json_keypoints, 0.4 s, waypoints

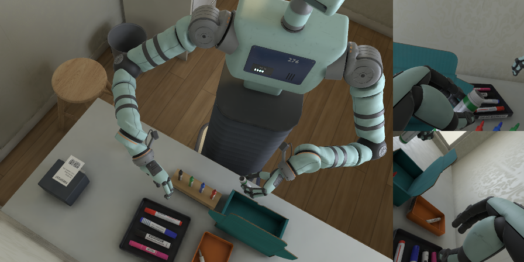R 484 -243 204, 28 20 -94, 50 80 32, 36, tips 12 15 105, 18 63 106, 4 64 105. L 399 3 218, 0 -85 -53, -100 0 0, 16, tips 12 -24 105, 17 -52 106, 3 -53 105. Base. Camera 765 -156 1181, -46 -3 -89, -24 97 9
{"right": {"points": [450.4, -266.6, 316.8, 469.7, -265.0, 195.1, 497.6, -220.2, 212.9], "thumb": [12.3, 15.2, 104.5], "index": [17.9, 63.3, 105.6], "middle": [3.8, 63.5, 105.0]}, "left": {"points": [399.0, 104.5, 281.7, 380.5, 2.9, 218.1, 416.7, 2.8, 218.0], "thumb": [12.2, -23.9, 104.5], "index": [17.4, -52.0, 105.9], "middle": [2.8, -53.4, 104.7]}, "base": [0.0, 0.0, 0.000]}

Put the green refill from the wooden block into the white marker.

{"right": {"points": [434.7, -275.2, 305.5, 422.9, -249.7, 185.6, 468.6, -221.2, 200.1], "thumb": [12.4, 14.9, 104.5], "index": [17.9, 63.4, 105.5], "middle": [3.8, 63.6, 105.0]}, "left": {"points": [398.9, 104.6, 281.9, 388.1, 2.9, 218.2, 409.0, 2.9, 218.2], "thumb": [14.8, -41.9, 98.6], "index": [17.2, -36.5, 100.2], "middle": [3.1, -49.7, 103.2]}, "base": [0.0, -0.1, 0.000]}
